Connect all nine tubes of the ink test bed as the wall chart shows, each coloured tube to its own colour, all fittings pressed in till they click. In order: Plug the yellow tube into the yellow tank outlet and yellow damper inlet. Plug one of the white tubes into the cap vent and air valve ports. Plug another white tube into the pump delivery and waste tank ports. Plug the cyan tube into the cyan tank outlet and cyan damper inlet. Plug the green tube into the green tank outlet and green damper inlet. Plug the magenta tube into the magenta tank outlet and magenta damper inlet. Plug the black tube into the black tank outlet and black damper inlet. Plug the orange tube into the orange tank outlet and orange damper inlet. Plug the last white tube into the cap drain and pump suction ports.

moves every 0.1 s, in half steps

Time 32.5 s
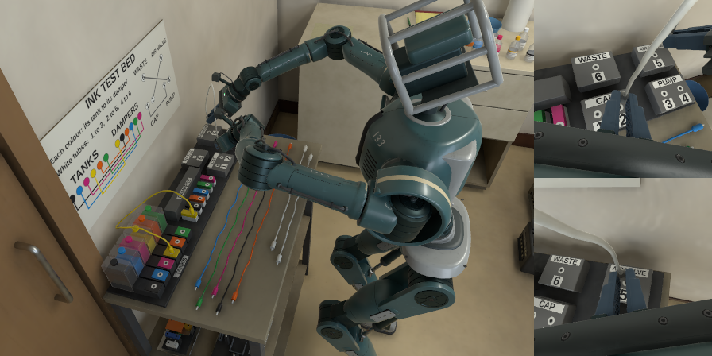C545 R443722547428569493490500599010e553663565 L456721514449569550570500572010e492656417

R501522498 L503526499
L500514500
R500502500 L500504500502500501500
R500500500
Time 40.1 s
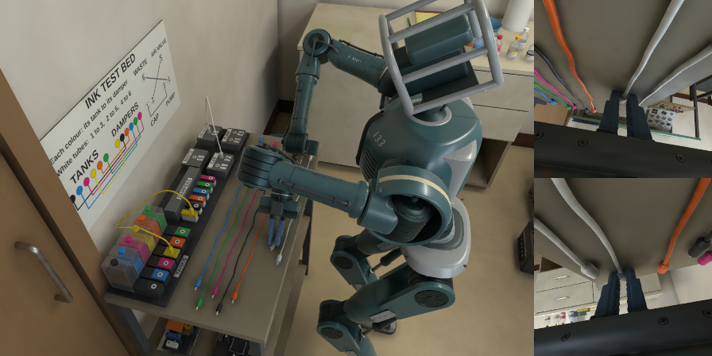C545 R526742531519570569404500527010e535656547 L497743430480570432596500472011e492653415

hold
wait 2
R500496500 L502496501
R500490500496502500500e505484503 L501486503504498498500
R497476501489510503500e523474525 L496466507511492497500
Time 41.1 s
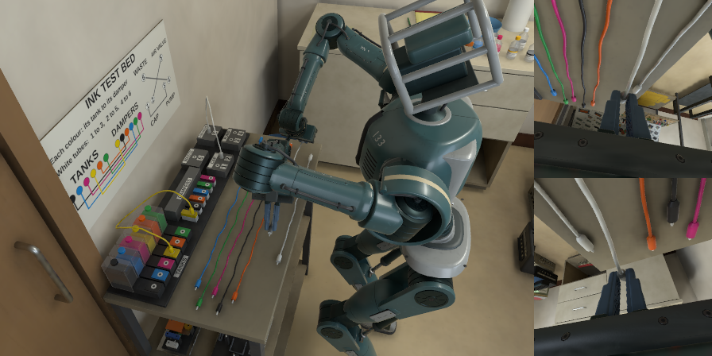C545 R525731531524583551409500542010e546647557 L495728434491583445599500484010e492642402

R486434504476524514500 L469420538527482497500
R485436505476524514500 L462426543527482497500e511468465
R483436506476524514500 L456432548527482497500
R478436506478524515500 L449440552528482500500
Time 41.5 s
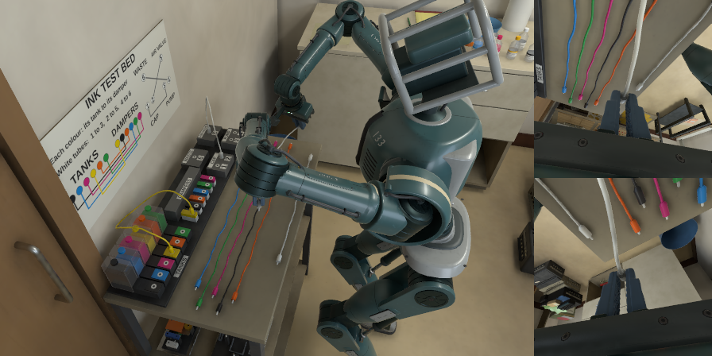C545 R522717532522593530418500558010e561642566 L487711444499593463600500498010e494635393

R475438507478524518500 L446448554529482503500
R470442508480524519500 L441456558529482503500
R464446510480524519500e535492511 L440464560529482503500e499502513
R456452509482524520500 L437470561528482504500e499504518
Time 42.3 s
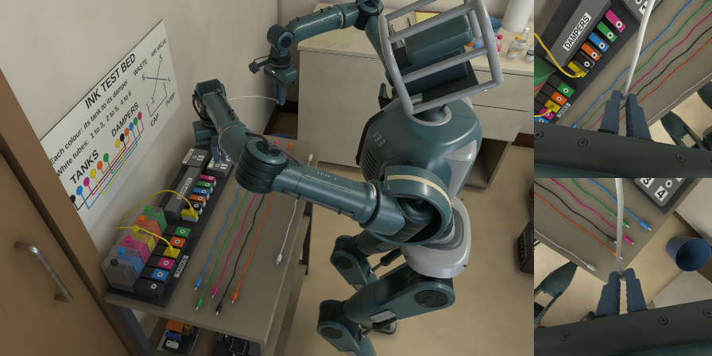C545 R504696536496600497445500583010e573641571 L461695470499600504597500525010e493638400

R438490515486524524500 L435488564529482510500
R438500515488522525500 L436490567528482512500e500516537
R439508513488522528500 L438492568527482513500e501516542
R442518513488524528500 L439496569527482513500e503520543
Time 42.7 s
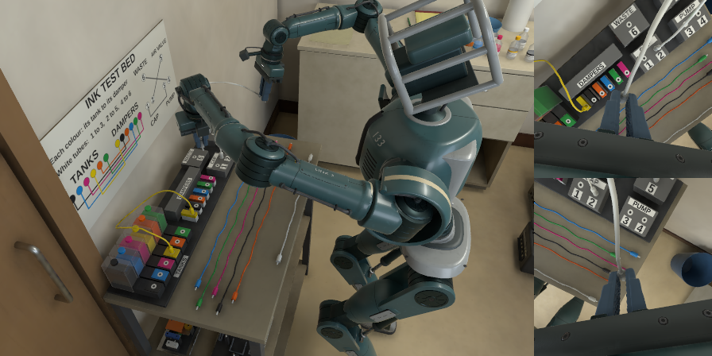C545 R490695540476597490460500592010e573644572 L447692484490597524592500539010e493642408

R444526514489524526500 L440500572526482515500
R446532513491524527500e503518506 L446508573526482515500
R449536512493524528500e506514506 L454518575526482515500
R454540512495524529500 L466534575525482517500
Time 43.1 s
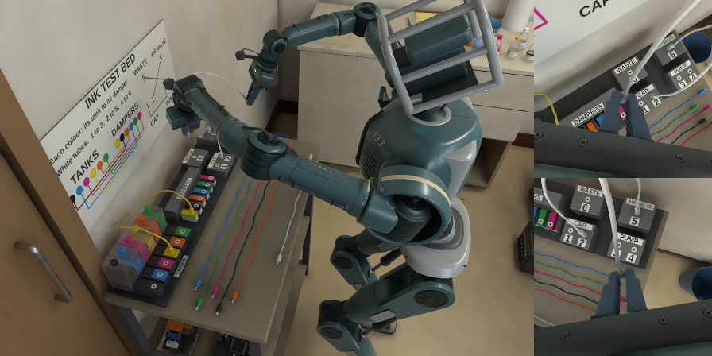C545 R478702543455589490478500598010e573648573 L435694500477589540586499551010e494649419

R456544512495522529500 L477548572522484517500
R462550510496514528500 L487562566522488517500
R470556508497506529500 L495572557524494518500
R476558505498502527500 L503580532522498517500e487532486
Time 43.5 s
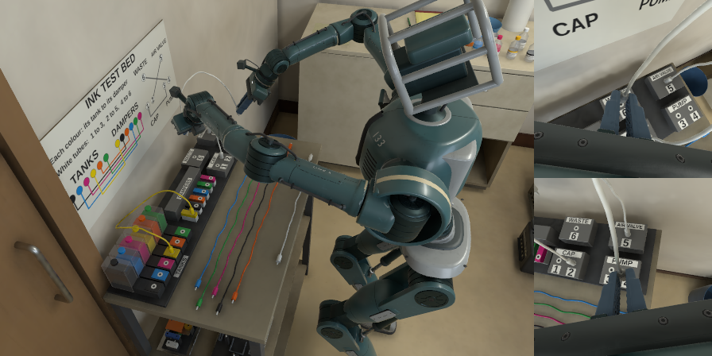C545 R469712545436577493490500599010e573654574 L431706514462577552581500559010e494658424

R483556502499500522500 L509584508518500513500e487524470
R488550497499500513500 L513576498512502507500e490522481
R492540498499500506500 L510560499
R494526499 L504540500
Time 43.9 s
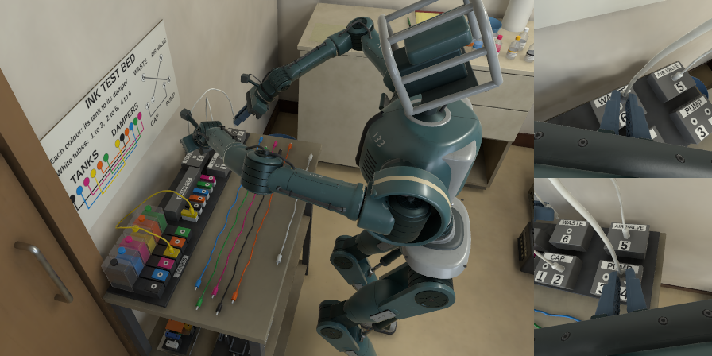C545 R466723546428569493490500599010e572661575 L433722515458569558581500559010e493663420

R496516500 L502524501
R498508499 L500512500
hold
hold
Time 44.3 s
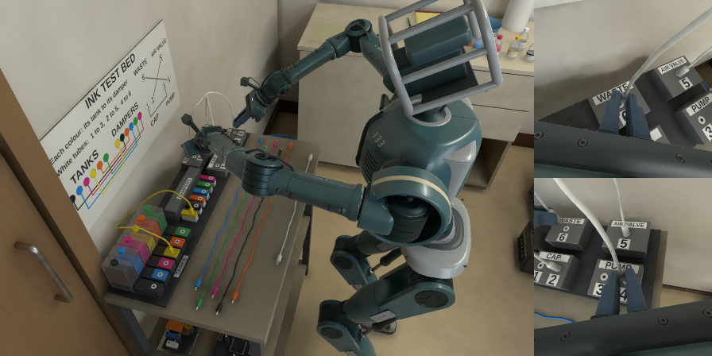C545 R465725545428569493490500599010e571662575 L433725515458569558581500559010e493665421

hold
hold
R499508502 L502510501498500499500
R499516502501500498500e490500497 L503518499497500498500
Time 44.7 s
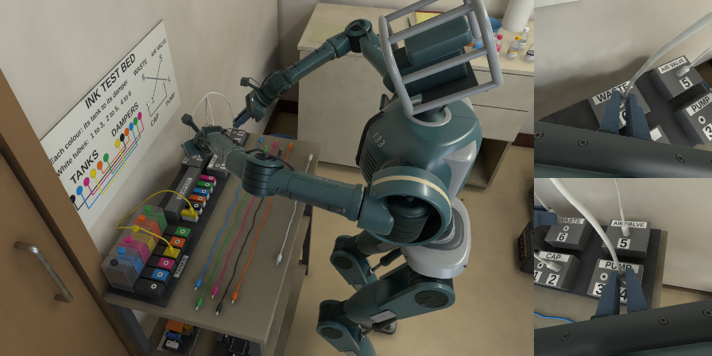C545 R465726546428569493490500599010e571662575 L433726515458570558581500559010e493666421

R499516502e490500497 L502518501497500498500
R500512500e498500499 L500512500
R502512501 L500512500
R500512500 L500512500
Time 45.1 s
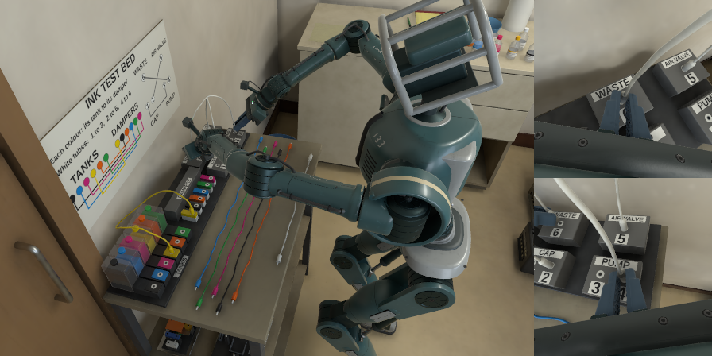C545 R465729546428569493490500599010e570662574 L433729515459571557581500559010e493668422

R500514500 L500512500
R500518500 L502518501
R500522500 L502522501
R500526500 L502526501
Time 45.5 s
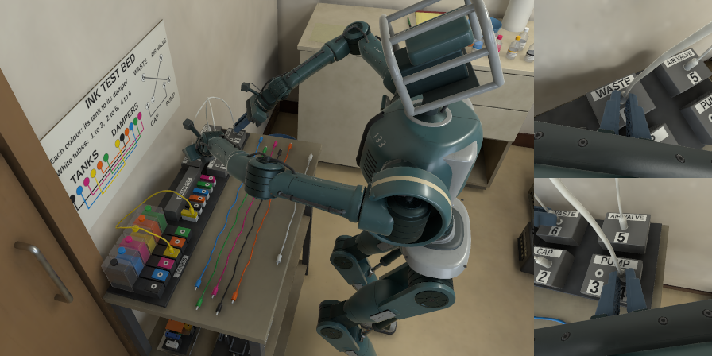C545 R465730546428569493490499599010e569664574 L433731515458570557581501559010e493669423

L502524501
R500518500 L502518501
hold
hold
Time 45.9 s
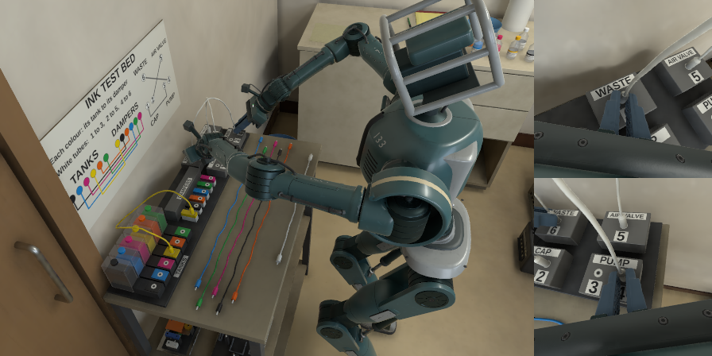C545 R465731546427568493490499599010e569664574 L433732515458570558581501559010e494670423

R502510501 L503508499
R502502501499500495515 L503500499498500496514
R502500501499500497509 L503500499498500496509
L500496500
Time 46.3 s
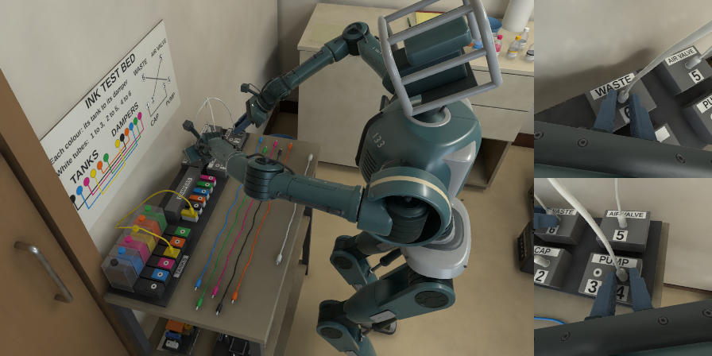C545 R465731546428569493490500599019e569664574 L433732515459571557581500559019e493670423

hold
hold
R501500498 L502494497
R503496499501500498500 L508488491
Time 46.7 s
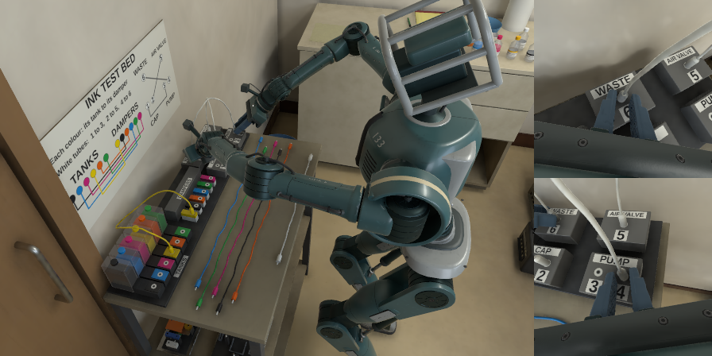C545 R465731546428569493490500599019e569664574 L434731515459571557581500559019e493669422

R506492501500498496500 L516476479498502499500
R508492502501494491500 L524466470493504496500e489446466
R511488504503488483500e495482497 L535454463485510489500
R514486504505482475506e493484496 L547450458478514485506
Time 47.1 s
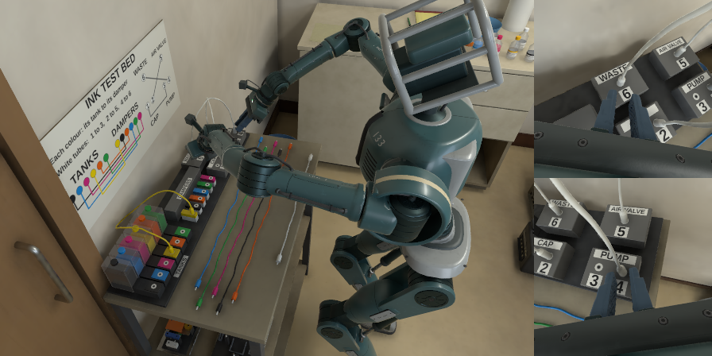C545 R468729546436576489483500599020e569660574 L440722508465577553584500554019e491659415

R514484499507478472500 L557448457477516484500
R514484499507476472500 L564450456475518483500
R516484500507476472500 L567458451472518484500
R516486500510478471500 L564468445471518486500e504458472
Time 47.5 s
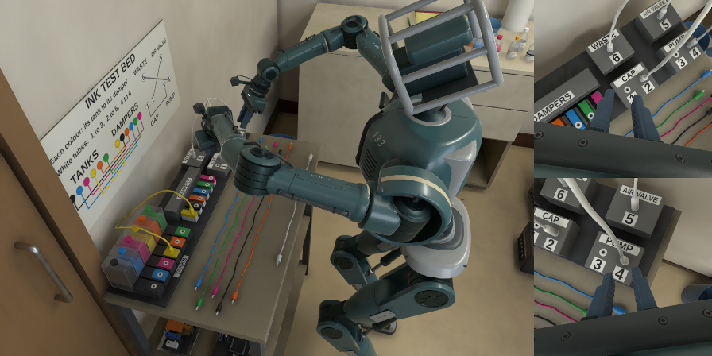C545 R471725546456589484466500594025e566657572 L454712497480589540590501543025e491649407

R516486500512478472500 L547480430471518486500e504468465
R516486500512478472500 L530490416471518486500e501478462
R516488500513478473500 L516498408472518488500e500486461
R518488501516478472500 L508504406471518490500e499494462
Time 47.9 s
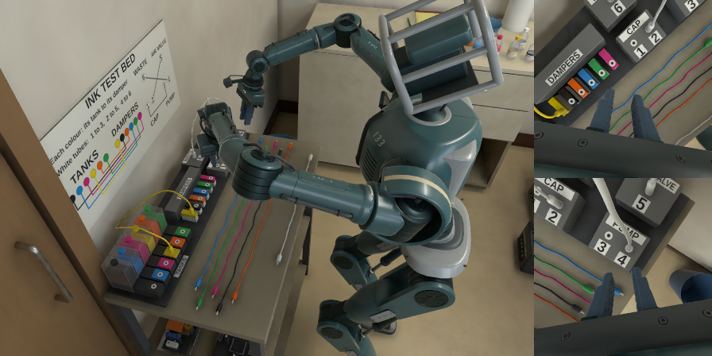C545 R475722546478597488450500587025e559654568 L460710479492597523595501531025e491643399

R521490500518478473500 L499508405469518489500e500496472
R519490499517478475500 L494510406469516489500e501498475
R521494500517478475500 L492512405470516492500e500498477
R522494499518478476500 L489514406469518494500e501498478
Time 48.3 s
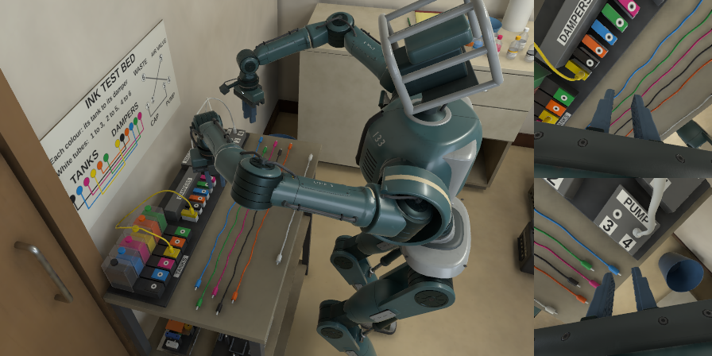C545 R479721546499600499436500577025e552651563 L458713458499600501598501518025e491642392

R522498499520476477500 L488514408471518495500e501498482
R523502500522476478500 L487514407471516495500e501498482
R522506499523478481500 L486516409470516496500
R522512499523478481500 L486516409469516498500
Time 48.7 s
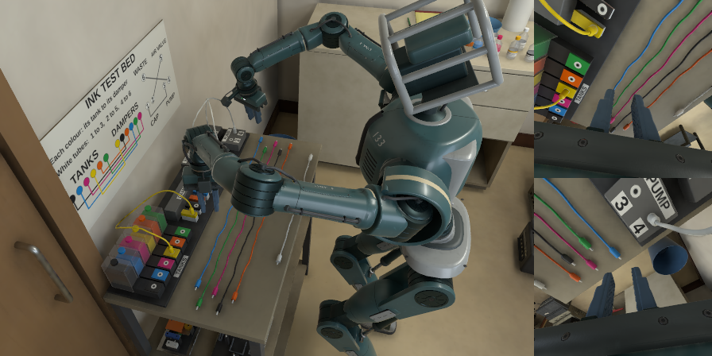C545 R484721546513598516424500565025e547648558 L455716438501598478600500505025e491642388

R519518499524478482500 L486520409469518498500
R515520497524478482500 L486520409470518499500e498514476
R511522497524478482500e473516475 L486524409469516501500e499516474
R508524498525478484500e472522477 L485528410469516501500e498524471
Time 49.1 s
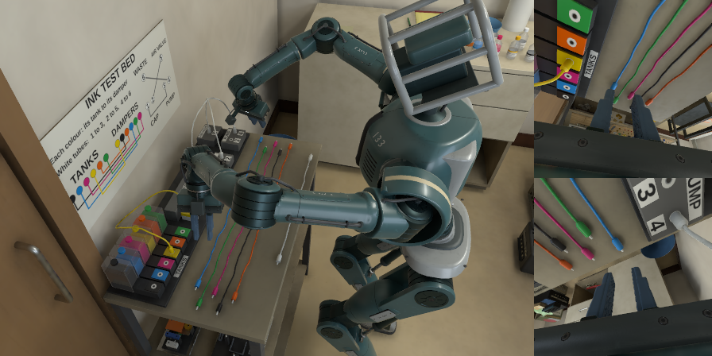C545 R487726545522590537414500551025e541650553 L452721418497590457600500492025e491645382

R505526499526478487500 L486530416470518504500e495530472
R504524498528476488500 L488534421470518504500e497532473
R504522498528476488500 L492538438470516504500e495534488
R503518499528478488500 L494538458471516506500
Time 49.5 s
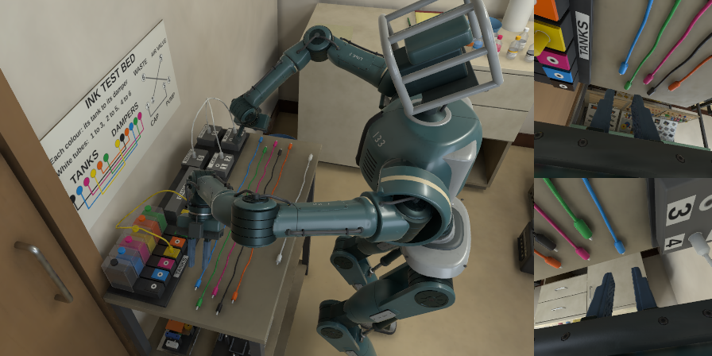C545 R488731545522578559406500535025e535653546 L449729402487578439598500479025e490652377

R503512499523482492500 L497530477475514507500
R501506498516488496500 L499520490484510504500
R500504500508494498500 L501510498492506502500
R500502500
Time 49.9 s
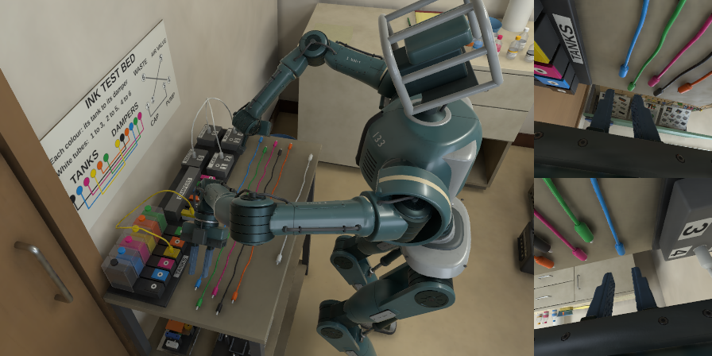C545 R488732545519571568404500527025e532654542 L449733400481571432596500473025e489655380

hold
R500498500500500500500
R498502499500500500492 L500504500500500500492
R496522500e497520501 L495522501
R496542500500498500500e495542501 L489542503500498500500e493536512
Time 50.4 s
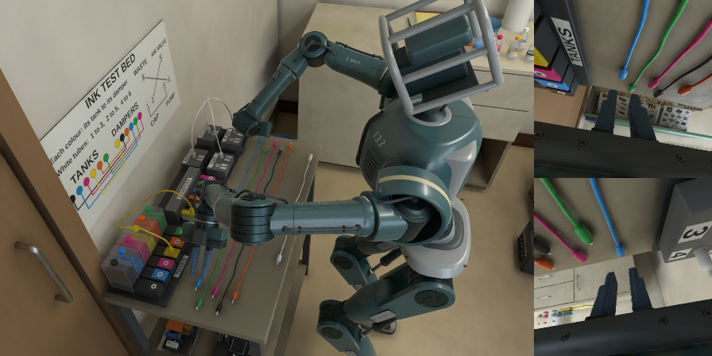C545 R488734545519571568404500527017e531656541 L449735400481571432596500473017e488656381

R496544502e496540500 L492544502e494546503
R499534502 L497534501
R501522498 L500520500
R500514500 L500512500
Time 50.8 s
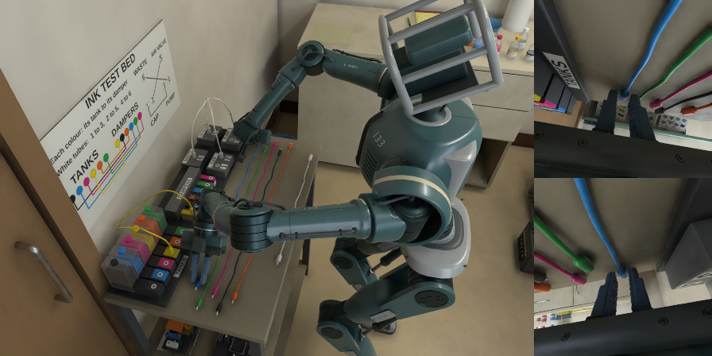C545 R488742545519571568404500526017e530662541 L447742401481571432597500474017e488663382

L500508500
R500502500
hold
R500502500500500500483 L500502500500500500483
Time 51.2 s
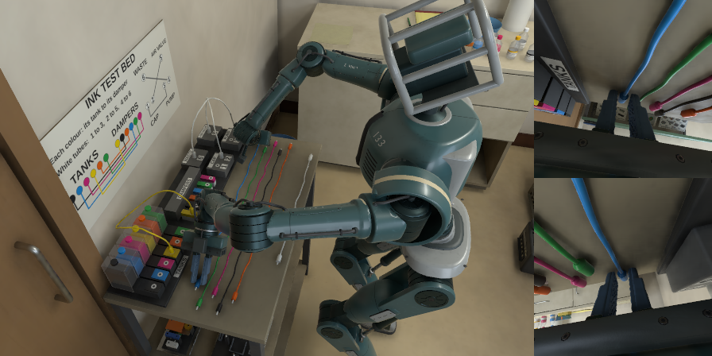C545 R488742545518571568404500526016e530663541 L447743401481571432597500474017e488663383

hold
hold
hold
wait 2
R498494499 L498498499501500498500
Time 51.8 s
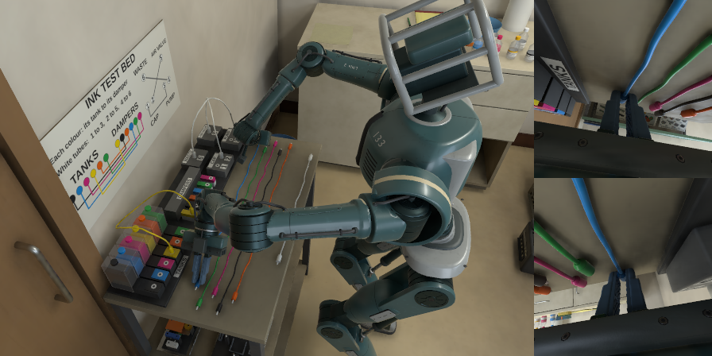C545 R488742545519571568404500526010e530663541 L447743401481570432596500474010e488663383

R498484499497502501500 L498490499503498499500
R496466500489512503500 L498474499510490499500
R492450498483520506500 L497460501518484497500
R489432496479524509500 L493446500524480495500
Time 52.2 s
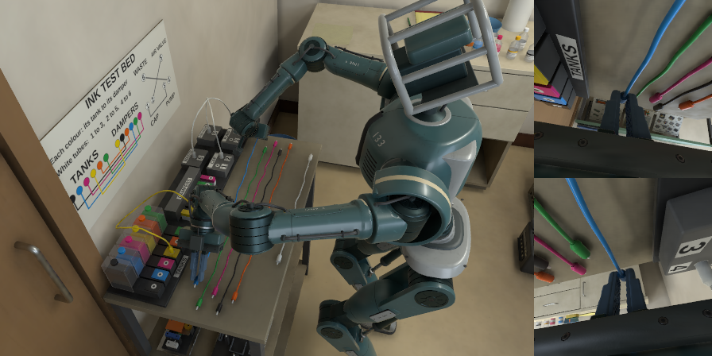C545 R487736544522576561406499534010e532659544 L447738401487576436598500480010e488660379

R484420495476526509500 L490438501525478496500
R481412493475526511500e517458514 L488432500527476497500
R475412490477526512500 L486430501527476497500
R469412489479528513500 L483430502526478499500
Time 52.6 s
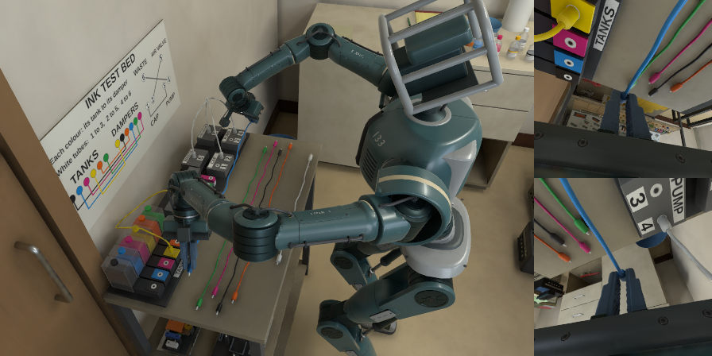C545 R482717543525587542414499552010e536650547 L444723401499588452600500498010e491654371

R465416489479528513500 L481432501525478501500
R455422486479526516500 L477432500526476503500e509476484
R447428483480526519500 L472434500526476503500e509478489
R438438480482526520500 L468436500526478503500e507478495
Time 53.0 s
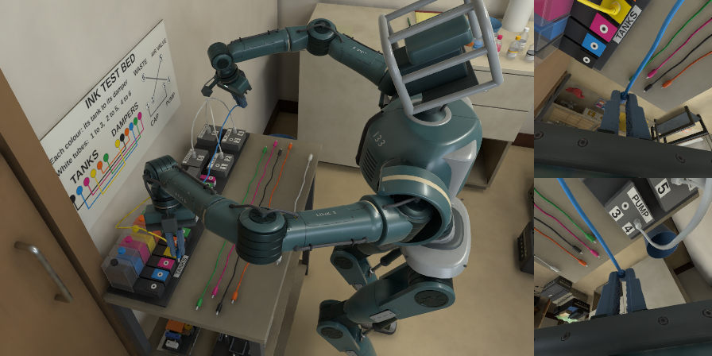C545 R473699540521595522427500568010e535646544 L439708401504595470599500515010e493650367

R432448477482526520500 L464440502525478505500e504486500
R440460468484526521500 L457444503526478508500e501490505
R450470459485526522500 L452450503526478508500
R453480450485526522500 L445456503525478510500
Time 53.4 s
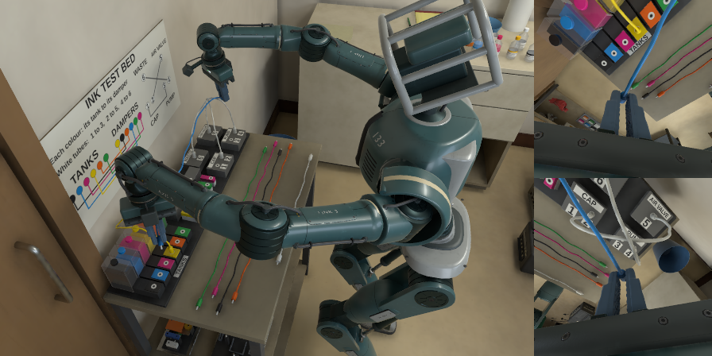C545 R460690533508599506442500581010e530646534 L430695401504599491595499531010e493647369

R454488444486526524500 L440464504524478511500
R449498441488526525500 L444474505523478513500
R446506437488528525500e491498483 L451480509523476513500
R441514434489526524500 L456490512524476514500
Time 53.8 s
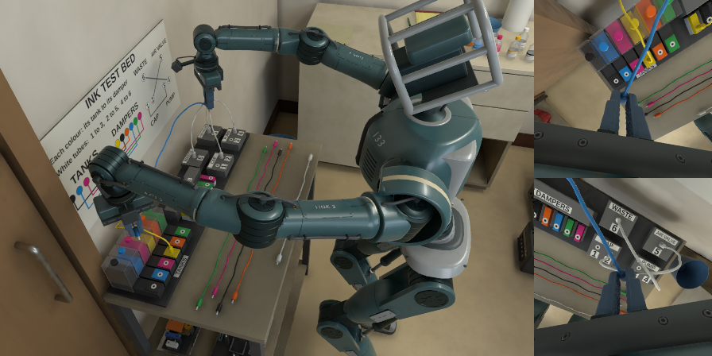C545 R449689520491599496460500592010e528646530 L418689403496600509588500547010e491648375

R438516435490526525500 L460504514523478516500
R438522432491526527500 L456522516521478516500
R439522430493526528500 L454536520521478516500
R441526427496526528500 L452550519522478517500
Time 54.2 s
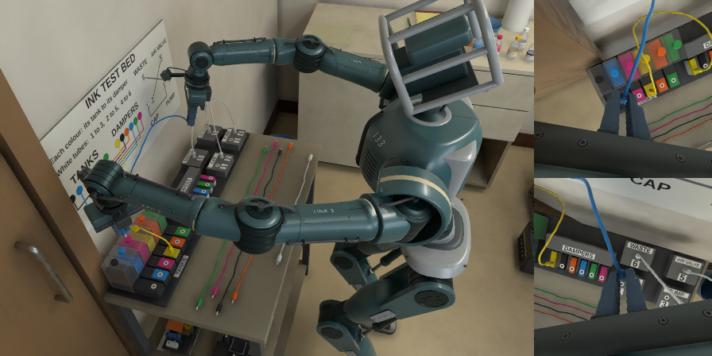C545 R435693505471595494479500598010e524649523 L409693407482596523579500562010e490652374

R445528427496526528500 L459558511520478518500e505532468
R459526430498522524500 L488548500516480516500e519520435
R476526438500518521500 L525532493514482515500
R490524441500518521500e502492489 L544524488514484515500
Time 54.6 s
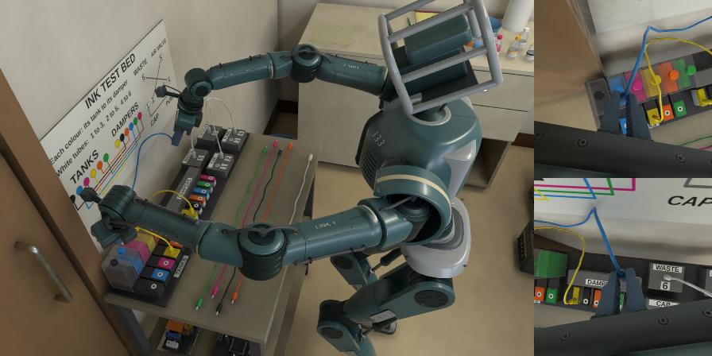C545 R426699490454589499497500600010e522652516 L406703407466589531568501574010e494657361

R517526443500520523500e508470509 L552524486515484518500
R542530448501520526500 L557526485515484518500
R562536460501514526500 L556536486517490519500
R573544473500506523500 L551548488517496519500
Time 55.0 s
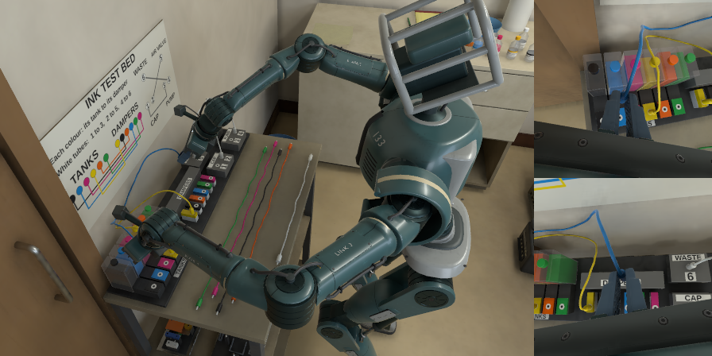C545 R434705479438578507510499599010e525644519 L417709404450579536559501581010e506661341

R564558481500502521500 L537558491515500518500
R546568485499500518500 L526558494512502516500
R527566490500500512500e491524495 L515552497
R513556494e489536498 L508542498e502506497
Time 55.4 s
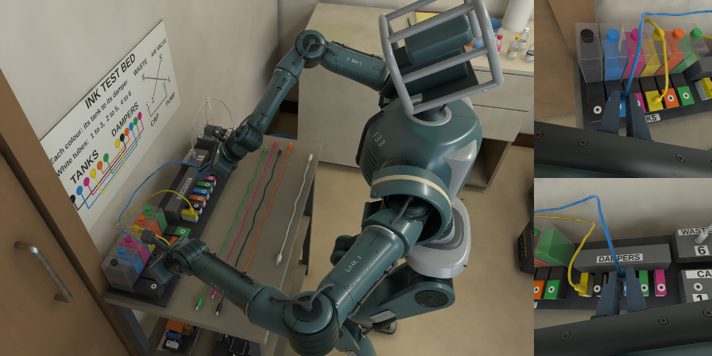C545 R444719475428569508511500599010e525644522 L424721402442569542559500581010e513667334

R505538496e491536504 L504528500500500500500
R501524498e494528506 L500518500
L500510500
R500502500
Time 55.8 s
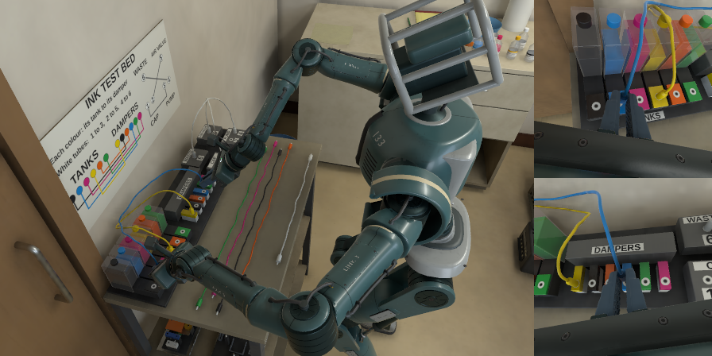C545 R445725475428569508511500599010e524650522 L424725402442569543559500581010e513667334

hold
hold
hold
hold
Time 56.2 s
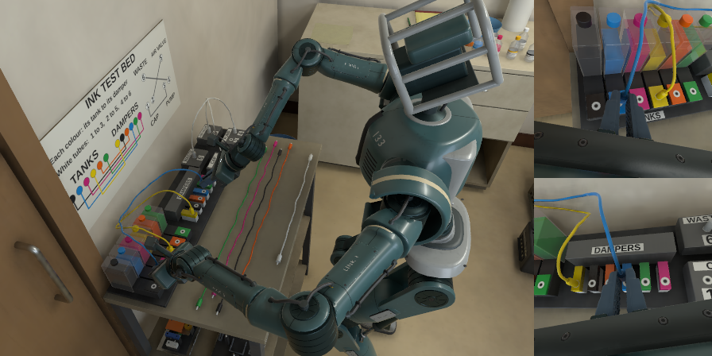C545 R445725475428569508511500599010e524650522 L424725402442569542559500581010e513667334

hold
R502510501 L498506499
R503520499 L496512500
R502520501 L497514501
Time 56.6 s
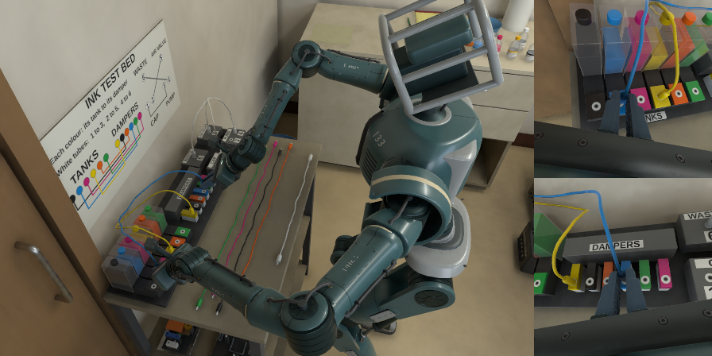C545 R445727475428569508511500599010e524652522 L423727402442569543559500581010e512667334

R500514500 L498512499
R500512500 L501512498
R501512498 L501514498
R500514500 L500514500
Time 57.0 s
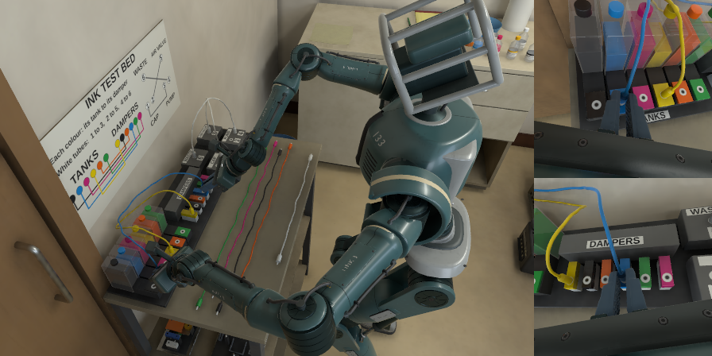C545 R445730475428569508511500599010e523654522 L424729402442569543559500581010e512668335

R500518500 L500516500
R500522500 L500522500
R500526500 L500526500
R500524500 L500524500
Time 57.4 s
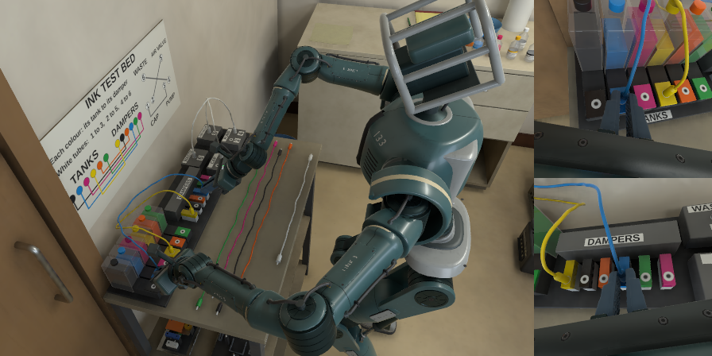C545 R445731475427567508511500599010e523656522 L423731402441568543559500581010e512669335

L500518500
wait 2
R502510501 L500508500
R502502501500500496514 L500502500498500496514
R502500501500500496509 L500500500498500496509
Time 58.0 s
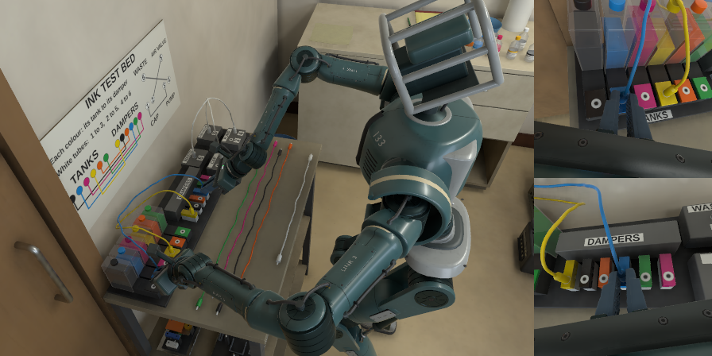C545 R445732475427568508511500599014e523656522 L424732402442569543559500581016e512669335

hold
hold
hold
R503496499 L501498498
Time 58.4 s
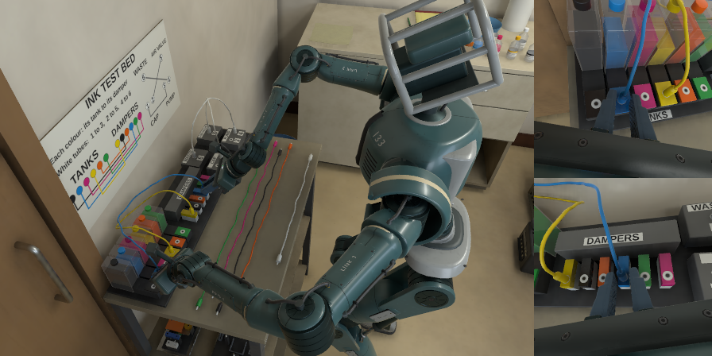C545 R445731475428569508511500599019e523655522 L423731402442570542559500581019e512669335

R507492500e502490501 L504496498
R514488499499496497500e504482505 L506492497499502497500
R521484503500494493500e510474515 L507490495497506494500
R526478511500486484500e516466528 L509486492489512487500
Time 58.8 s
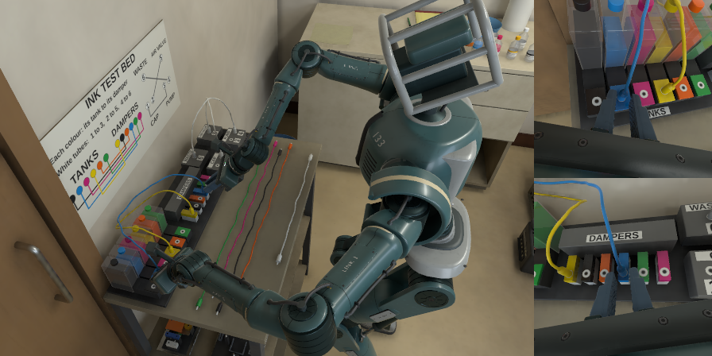C545 R448729475429571506509500600019e524652524 L425730401445571543561500579019e512668334

R533476515500480477506e521460535 L510484490485518482506
R536476521500476472500 L514484492481522480500
R538480526501476470500 L517484491480522479500
R536482530503476471500 L516484488480522479500
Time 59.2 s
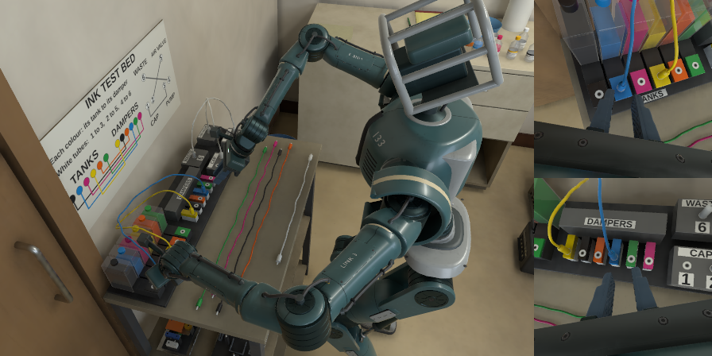C545 R456724479444583496492500600025e529644532 L428726399462584539572500569025e510665337

R534486533503476471500 L516484488480520482500
R533490535505474471500 L518486489478520483500e480478523
R534492538507474472500 L518486489478522483500
R533494540509476473500 L518486489477522484500
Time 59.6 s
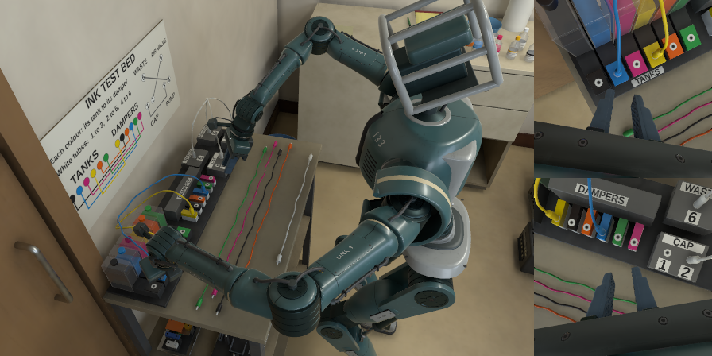C545 R463721487464593490473500596025e534643540 L432723397480593530582500557025e506661341

R529496542509476473500 L519490488476522486500
R529498542512476472500 L519492488476520486500
R529500542513476473500 L519492488476520486500
R526500543512474475500e498500499 L521494487475522488500
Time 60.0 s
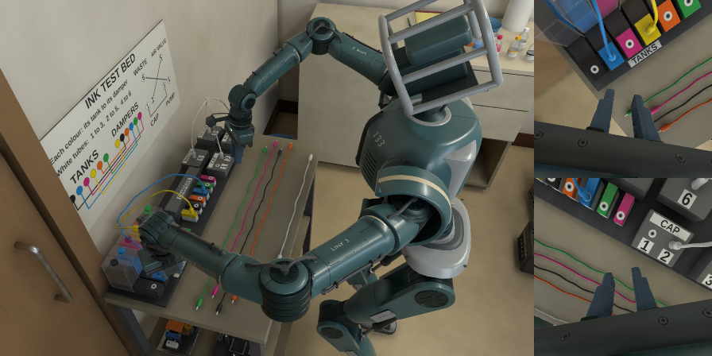C545 R470720496486599493456500590025e535645543 L436720394493599514591500542025e502659346

R525502545514474476500 L523496488474522489500
R526502543516476477500 L523498488473522491500
R526502543518476476500 L523502488473522491500
R526502543518476476500 L523504488473520491500
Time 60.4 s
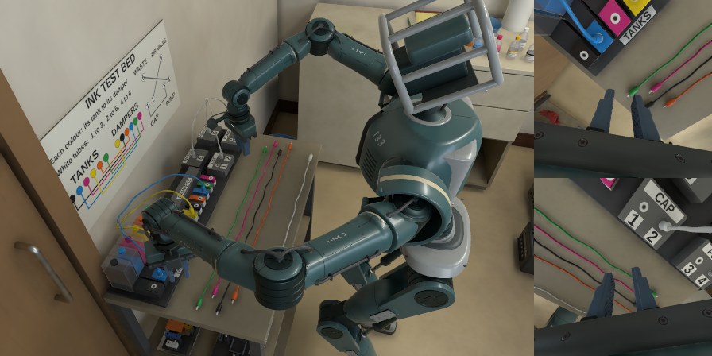C545 R476720506505600504439500579025e534646542 L441720391501600494596500526025e500656350

R528504544519476479500 L523506488472520493500
R527506546521476480500 L523508488472522493500
R526506543521476480500e495496488 L522510490472522496500
R526508543522476482500e495494488 L520516489471522497500
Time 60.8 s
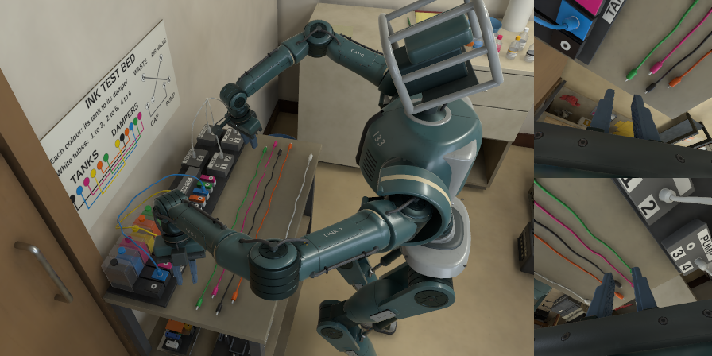C545 R482722515518596520426500567025e533646540 L446722389503596472599500510025e498655353

R526510543522476482500e496496491 L518518489473520498500e492492518
R528514544523476483500 L516520493473520498500
R527516541525474484500e497508498 L515524495472522500500
R525520537524474486500e496518502 L512526495472522500500
